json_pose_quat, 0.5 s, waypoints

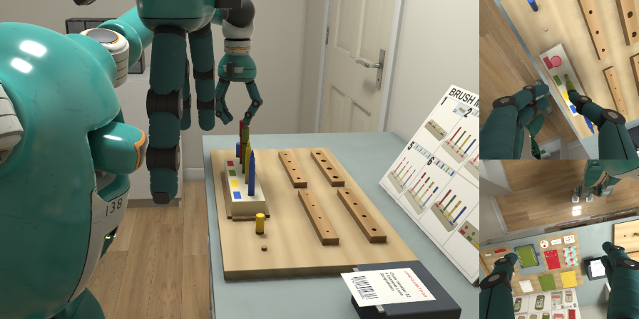R 320 -354 374, 0 0 -100, 0 100 0, 126, tips 0 -75 146, 12 74 147, -12 74 147. L 335 306 198, 0 0 -100, 93 -38 1, 30, tips 0 24 146, 12 -23 146, -12 -23 146. Base. Camera 378 -688 493, -3 93 -37, 100 4 1
{"right": {"position": [0.320, -0.354, 0.374], "rotation": [0.000, 0.001, 1.000, 0.001], "gripper": 0.126, "thumb": [0.000, -0.075, 0.146], "index": [0.012, 0.074, 0.147], "middle": [-0.012, 0.074, 0.147]}, "left": {"position": [0.335, 0.306, 0.198], "rotation": [0.003, 0.830, 0.558, 0.001], "gripper": 0.030, "thumb": [0.000, 0.024, 0.146], "index": [0.012, -0.023, 0.146], "middle": [-0.012, -0.023, 0.146]}, "base": [0.000, 0.000, 0.000]}

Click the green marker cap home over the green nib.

{"right": {"position": [0.321, -0.354, 0.373]}, "left": {"position": [0.333, 0.307, 0.182], "rotation": [0.002, 0.830, 0.558, 0.000], "index": [0.012, -0.024, 0.146]}}
